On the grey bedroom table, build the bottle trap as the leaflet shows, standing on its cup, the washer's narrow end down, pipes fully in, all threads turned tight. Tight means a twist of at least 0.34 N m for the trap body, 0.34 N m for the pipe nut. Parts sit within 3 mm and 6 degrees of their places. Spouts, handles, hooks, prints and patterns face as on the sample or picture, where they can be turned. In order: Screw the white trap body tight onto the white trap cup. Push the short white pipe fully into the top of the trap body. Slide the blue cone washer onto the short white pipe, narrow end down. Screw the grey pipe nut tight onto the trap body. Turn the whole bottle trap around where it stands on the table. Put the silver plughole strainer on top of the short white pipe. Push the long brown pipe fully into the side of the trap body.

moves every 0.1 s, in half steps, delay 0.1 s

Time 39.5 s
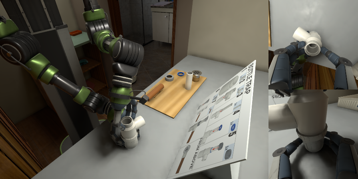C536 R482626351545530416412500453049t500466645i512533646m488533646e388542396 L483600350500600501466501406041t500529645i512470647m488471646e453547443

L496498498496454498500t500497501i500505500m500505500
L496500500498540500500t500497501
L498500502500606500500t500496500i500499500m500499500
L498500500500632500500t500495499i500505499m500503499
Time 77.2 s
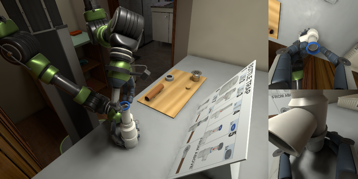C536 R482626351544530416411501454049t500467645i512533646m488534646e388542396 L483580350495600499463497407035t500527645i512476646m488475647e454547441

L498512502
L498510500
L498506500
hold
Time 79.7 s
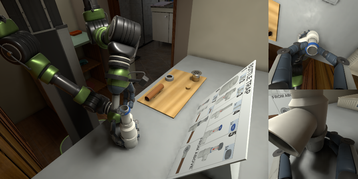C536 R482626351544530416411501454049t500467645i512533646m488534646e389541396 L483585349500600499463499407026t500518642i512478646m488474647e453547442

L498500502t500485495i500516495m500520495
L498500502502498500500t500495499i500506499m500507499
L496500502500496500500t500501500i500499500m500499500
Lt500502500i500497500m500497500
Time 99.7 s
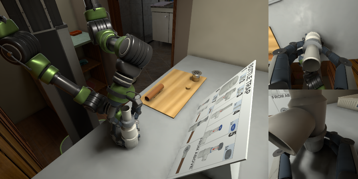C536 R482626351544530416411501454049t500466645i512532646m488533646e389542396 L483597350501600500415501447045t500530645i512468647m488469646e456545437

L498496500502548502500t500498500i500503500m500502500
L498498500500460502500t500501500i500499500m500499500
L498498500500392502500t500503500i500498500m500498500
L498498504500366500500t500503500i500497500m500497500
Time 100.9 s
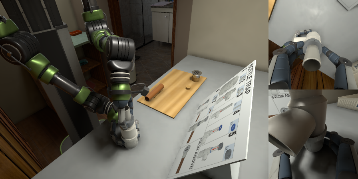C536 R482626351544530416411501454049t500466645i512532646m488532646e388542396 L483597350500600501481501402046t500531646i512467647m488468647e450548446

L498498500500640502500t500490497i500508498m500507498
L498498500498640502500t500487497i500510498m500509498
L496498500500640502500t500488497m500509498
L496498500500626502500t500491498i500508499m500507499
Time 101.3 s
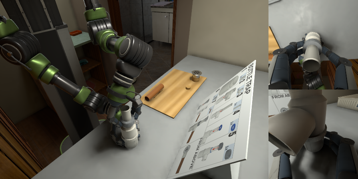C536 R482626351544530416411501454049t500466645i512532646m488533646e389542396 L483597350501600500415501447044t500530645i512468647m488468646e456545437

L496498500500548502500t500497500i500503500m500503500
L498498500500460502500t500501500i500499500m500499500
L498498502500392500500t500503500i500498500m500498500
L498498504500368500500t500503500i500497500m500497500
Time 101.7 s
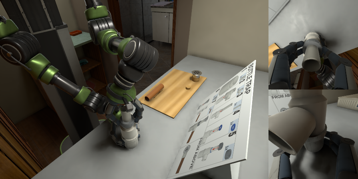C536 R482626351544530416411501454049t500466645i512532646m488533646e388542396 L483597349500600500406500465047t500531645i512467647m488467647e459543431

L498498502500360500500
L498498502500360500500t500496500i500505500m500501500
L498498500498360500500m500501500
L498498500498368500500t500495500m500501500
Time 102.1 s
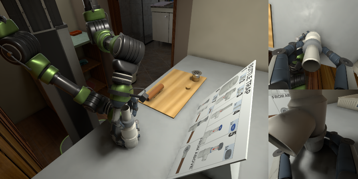C536 R482626351544530416411501454049t500466645i512532646m488533646e388542396 L483597350500600501472501404048t500531645i512467647m488466647e452547444

L498498498496408500500t500498500i500502499m500502500
L498498498498452498500t500494498i500506498m500505499
Lt500489497i500510498m500509499
Lt500488497i500511498
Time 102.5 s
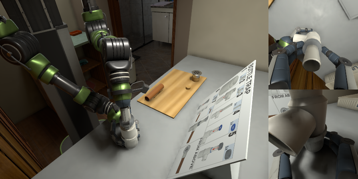C536 R482626351544530416411501454049t500466645i512532646m488533646e388542396 L483597349500600500512500401046t500530645i512467647m488467646e449548447

L496498502i500512498m500509499
L496498502500508500500
L496498504500546500500
L496500502500590500500
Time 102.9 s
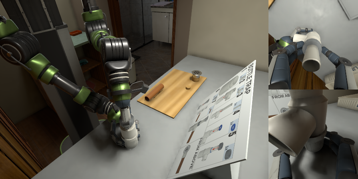C536 R482626351544530416411501454049t500466645i512532646m488533646e388542396 L483597349500600500510500400044t500529645i512468647m488468647e449548447

Rm500474493 L498500502500624500500
L498500500500636500500
L498498500500640502500
L498498500500640502500
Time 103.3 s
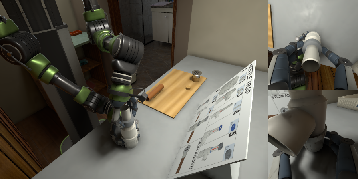C536 R482626351544530416411501454049t500466645i512532646m488533646e389542396 L482597350501600501444501417044t500529645i512468647m488468647e453547442

L498498500500640502500
L498498502498624502500t500491498i500508499m500506499
L498498500500548502500t500497500i500503500m500502500
L498498500500458500500t500501500i500499500m500499500
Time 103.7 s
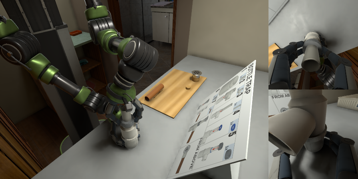C536 R482626351544530416411501454049t500466645i512532646m488533646e389542396 L482597350500600500402500481045t500529645i512468647m488468647e459543431

L498498500500392500500t500502500i500498500m500498500
L498498502500366500500t500503500i500497500m500497500
L500498502500360500500
L500500502500360500500t500503500
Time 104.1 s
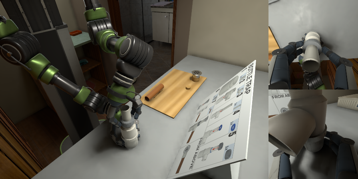C536 R482626351544530416411501454049t500466645i512532646m488533646e388542396 L482597350500600501428500431050t500532645i512465647m488465647e456545437

L500500500498360498500t500503500i500501500m500501500
L498498498498376498500t500496500i500505500m500504500
L496498498498454498500m500505500
L496498500498542500500i500506500m500505500
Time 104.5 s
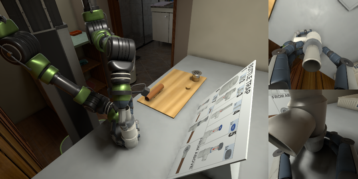C536 R482626351544530416411501454049t500466645i512532646m488533646e388542396 L483597350500600501498501400049t500532645i512467647m488466647e450548446

L498500502498608500500t500501500i500501500m500505500
L498500502498634500500t500496499i500504499m500503499
L498498500498640500500t500491498i500507498m500505499
L496498500500640500500t500486496i500510497m500507498
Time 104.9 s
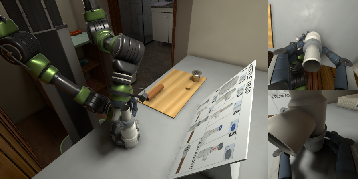C536 R482626351544530416411501454049t500466645i512532646m488533646e389542396 L483598350501600500444501417046t500532645i512468647m488469647e453547443

L496498500500640502500t500487497i500509498
L496498500502626502500t500491498i500507499m500506499
L498496500502548502500t500498500i500503500m500503500
L498496500502460502500t500502500i500499500m500499500
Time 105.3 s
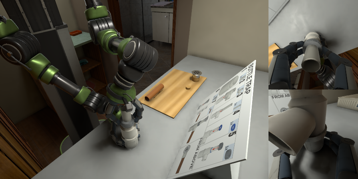C536 R482626351544530416411501454049t500466645i512532646m488533646e389542396 L483598350501600499402500481045t500530645i512468647m488468646e459543431

L498498502500392500500t500503500i500498500m500498500
L498498502500368500500t500504500i500497500m500497500
L498498502500360500500
L498498502498360500500i500499500
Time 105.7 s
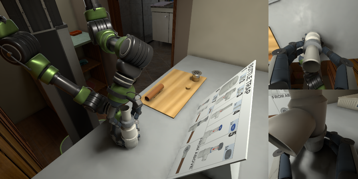C536 R482626351544530416411501454049t500466645i512532646m488533646e388542396 L483598350500600501428501431051t500533645i512466647m488466647e456545437

L498498500498360500500m500501500
L498498500498376498500t500496501i500504500m500504500
L496498500498454498500i500505500m500505500
L496500500498542498500t500495500i500505500m500505500
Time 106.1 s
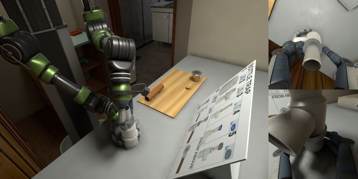C536 R482626351544530416411501454049t500466645i512532646m488533646e388542396 L483597350500600501498501400049t500533645i512466647m488467647e450548446

L498500500500608500500t500499500i500501500m500501500
L498500500500634500500t500495498i500504499m500502499
L498498500500640502500t500491498i500507499m500506499
L498498500498642502500t500487497i500510498m500509498
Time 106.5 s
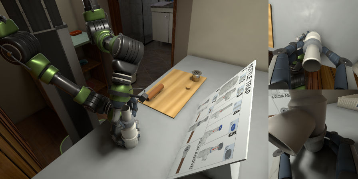C536 R482626351544530416411501454049t500466645i512532646m488533646e389542396 L483598350501600501444501417046t500531645i512468647m488468646e453547442

L498498500500642502500i500510498
L496498502500626502500t500491498i500508498m500507499
L496498502502548502500t500498500i500503500m500502500
L496498500502460502500t500501500i500499500m500499500
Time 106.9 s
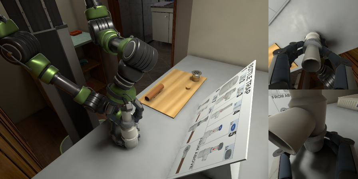C536 R482626351544530416411501454049t500466645i512532646m488533646e389542396 L483598350501600499402501481044t500530645i512468647m488469646e459543431

L498498502500392502500t500503500i500498500m500498500
L498498502500368500500t500503500i500497500m500497500
L498498502498362500500
L498498500500360500500i500499500
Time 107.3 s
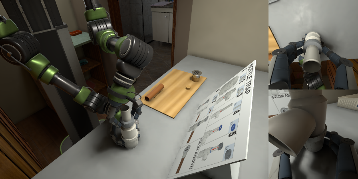C536 R482626351544530416411501454049t500466645i512532646m488533646e388542396 L483598350500600501428501431050t500533645i512466647m488466646e456545437

L498498500498360500500t500502500m500501500
L498498500498376500500t500496500i500504500m500504500
L496498500498454500500t500495500i500505500m500505500
L496498500498542500500i500505500m500505500
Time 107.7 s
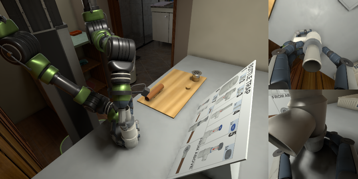C536 R482626351544530416411501454049t500466645i512532646m488533646e388542396 L483598350500600501498501400049t500532645i512466647m488467647e450548446

L498500500500608500500t500499500i500501500m500501500
L498500500498634500500t500496499i500504499m500503499
L498498500498640500500t500491498i500508499m500506499
L496498500498640500500t500487497i500510498m500509498
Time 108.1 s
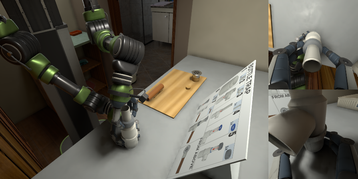C536 R482626351544530416411501454049t500466645i512532646m488533646e389542396 L483598350500600501444501417046t500531645i512468647m488468646e453547442

L496498500500640502500t500488497
L496498502502626502500t500491498i500508499m500507499
L498498502502548502500t500498500i500503500m500503500
L498498502500460502500t500502500i500499500m500499500
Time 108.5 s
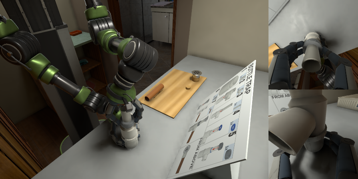C536 R482626351544530416411501454049t500466645i512532646m488533646e389542396 L483598350501600500402500481044t500530645i512468647m488468646e459543431

L498498502500392500500t500503500i500498500m500498500
L498498502500368500500t500503500i500497500m500497500
L498498502500360500500
L498498500500360500500
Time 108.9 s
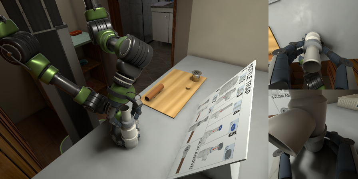C536 R482626351544530416411501454049t500466645i512532646m488533646e388542396 L483598350500600501428501431050t500533645i512466647m488466647e456545437

L498500500498360500500t500502500m500501500
L498498498498376500500t500496500i500505499m500504500
L496498500498454500500m500505500
L496498500498542500500i500505500m500505500
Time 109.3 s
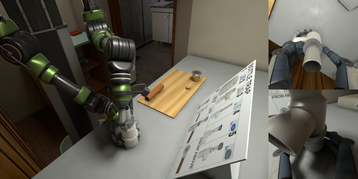C536 R482626351544530416411501454049t500466645i512532646m488533646e388542396 L483598350499600501498501400049t500533645i512467647m488467647e450548446

L496500502498608500500t500499500i500501500m500501500
L498500500498634500500t500495499i500504499m500503499
L498498500498640500500t500490498i500508499m500506499
L498498500500640500500t500488497i500510498m500509498
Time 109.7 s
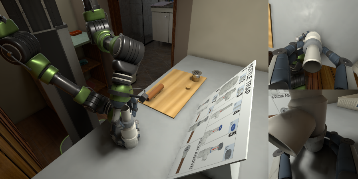C536 R482626351544530416411501454049t500466645i512532646m488533646e389542396 L483598350500600500444501417046t500531645i512468647m488468646e453547443

L498498500500640500500
L498498500500626502500t500491498i500508499m500507499
Rt500533488i500474492 L498498500500548502500t500497500i500503500m500502500
L498498500500460502500t500501500i500499500m500499500
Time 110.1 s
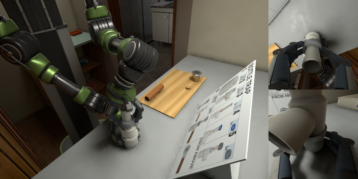C536 R482626351544530416411501454049t500466645i512532646m488533646e389542396 L483598350500600499402500481045t500530645i512468647m488468646e459543431

L498498502502392500500t500503500i500498500m500498500
L498498502500366500500t500503500i500497500m500497500
L498498502500360500500
L498498500498360500500t500496500i500505500m500504500
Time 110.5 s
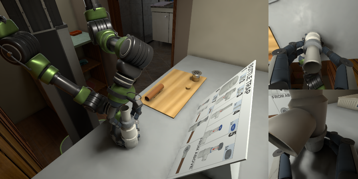C536 R482626351544530416411501454049t500466645i512533646m488533646e388542396 L483598350500600501428501431050t500533645i512466647m488466646e456545437

L498498500498362500500i500505500
L498498500498370498500t500495500i500505500m500505500
L496498500498408498500t500498500i500501500m500501500
L496498500498450498500t500494499i500505499m500504499
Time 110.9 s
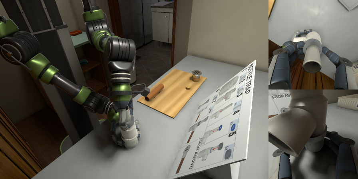C536 R482626351544530416411501454049t500466645i512533646m488533646e388542396 L483598350500600501500501400046t500531646i512468647m488468647e450548446

Lt500489497i500509498m500508498
Lt500488497i500510498m500510498
Lt500487497i500511498m500510498
L498498500500508500500t500486496i500513497m500512498
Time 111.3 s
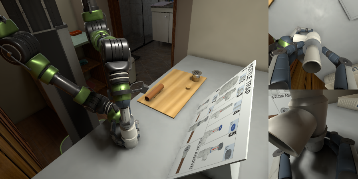C536 R482626351544530416411501454049t500467645i512533646m488533646e388542396 L483598350500600500513500401045t500530645i512468647m488468646e449548448

L498498502500546500500t500483495i500515496m500514497
L498500502500590500500
L498500500500624500500
L498498498500638500500
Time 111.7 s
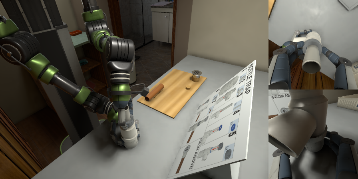C536 R482626351544530416411501454049t500467645i512533646m488533646e388542396 L483598350500600501482501402044t500529645i512469647m488469646e450548446

L498498498500640500500
L496498500500640502500
L496498500500640502500
L496498502500626502500t500487497i500511498m500511498
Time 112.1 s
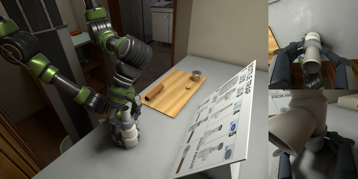C536 R482626351544530416411501454049t500467645i512533646m488533646e389542396 L482598350501600500415501447044t500529645i512469647m488468646e456545437

L498498500500548502500t500496499i500504499m500504499
L498498500500458500500t500501500i500499500m500499500
L500498500500390500500t500502500i500498500m500498500
L498498504500366500500t500503500i500497500m500497500
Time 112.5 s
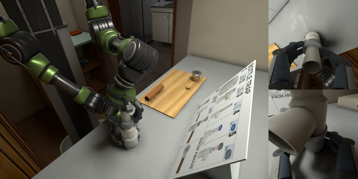C536 R482626351544530416411501454049t500467645i512533646m488533646e388542396 L482598349500600500406500465047t500531645i512467647m488467646e459543431

L500498502500362500500
L498498502500360500500
L498498500498360498500t500502500i500499500m500501500
L498498500498376498500t500496500i500504500m500504500
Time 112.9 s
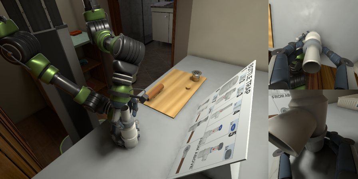C536 R482626351544530416411501454049t500467645i512533646m488533646e388542396 L483598350500600501462501407051t500533645i512465647m488465646e453547442

L496498500498454498500i500505500m500505500
L496498500498542500500m500505500
L498498502500608500500t500501500i500500499m500501500
L498498500498634500500t500494499i500505499m500504499
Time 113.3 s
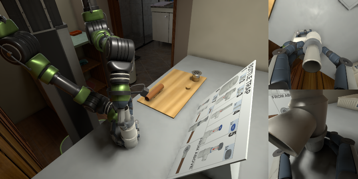C536 R482626351544530416411501454049t500467645i512533646m488533646e388542396 L482598350500600501481501402047t500531645i512467647m488468647e450548446

L498498500498640502500t500487497i500510498m500508498
L498498500498642502500t500481495i500514498m500513498
L498498500500640502500t500483495m500512497
L496498500500626502500t500487497i500511498m500510498
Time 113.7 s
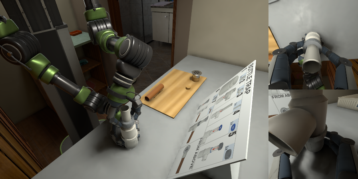C536 R482626351544530416411501454049t500467645i512533646m488533646e389542396 L482598350501600500415500447044t500529645i512468646m488469646e456545437

L496498500502548502500t500496499i500504499m500503499
L498498500502460500500t500502500i500499500m500499500
L498498502502392500500t500503500i500498500m500498500
L498498502500366500500t500503500i500497500m500498500
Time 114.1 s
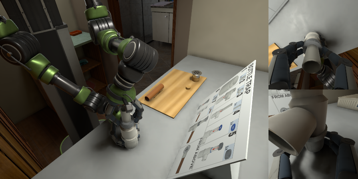C536 R482626351544530416411501454049t500467645i512533646m488533646e388542396 L482598349500600500406501465047t500531645i512467646m488467646e459543431

L498498502498360500500i500498500
L498498502498360500500m500499500
L498498500498360498500t500502500m500500501
L498498500498376498500t500497500i500504500m500504500
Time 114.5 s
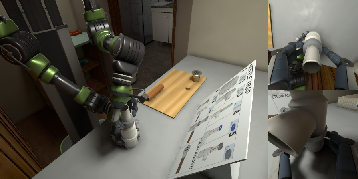C536 R482626351544530416411501454049t500467645i512533646m488533646e388542396 L483598350500600501462501408051t500533645i512465646m488466646e453547442

L496498498498454498500t500496501i500505500m500505500
L496500500498542500500m500505500
L498500500500608500500t500501500i500499500m500501500
L498500500500634500500t500494498i500505499m500504499
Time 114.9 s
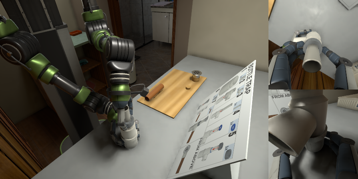C536 R482626351544530416411501454049t500467645i512533646m488533646e389542396 L482598350500600501481501402047t500532646i512468647m488468647e450548446

L498498500498640502500t500487496i500510498m500509498
L498498500498642502500t500482495i500514497m500513497
L498496502500640502500i500514497m500513497
L496496502500626502500t500488497i500511498m500511498
